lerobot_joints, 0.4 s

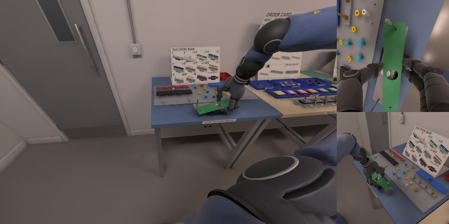R joints 25 122 -17 140 -66 8 -35, 458 -573 55, 31 -14 -94, -93 16 -33, 45, tips 0 -35 176, 15 33 178, -15 33 178. Torso joints 458. Base. Camera 127 -48 427, 69 -36 -63, -47 -88 0
{"j1.pos": 25.4, "j2.pos": 122.0, "j3.pos": -17.3, "j4.pos": 140.4, "j5.pos": -66.1, "j6.pos": 7.6, "j7.pos": -35.1, "grip.pos": 30, "thumb_x.pos": 0.0, "thumb_y.pos": -34.8, "thumb_z.pos": 176.4, "index_x.pos": 15.2, "index_y.pos": 32.8, "index_z.pos": 178.0, "middle_x.pos": -15.2, "middle_y.pos": 32.9, "middle_z.pos": 178.0, "t1.pos": 457.8, "forward.pos": 0.0, "left.pos": 0.0, "turn_left.pos": 0.0}

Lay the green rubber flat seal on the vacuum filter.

{"j1.pos": 22.8, "j2.pos": 122.5, "j3.pos": -14.7, "j4.pos": 136.5, "j5.pos": -67.2, "j6.pos": 15.1, "j7.pos": -36.5, "grip.pos": 20, "thumb_x.pos": 0.0, "thumb_y.pos": -23.2, "thumb_z.pos": 173.9, "index_x.pos": 15.2, "index_y.pos": 24.3, "index_z.pos": 176.3, "middle_x.pos": -15.2, "middle_y.pos": 23.0, "middle_z.pos": 176.1, "t1.pos": 457.9, "forward.pos": 0.0, "left.pos": 0.0, "turn_left.pos": 0.0}
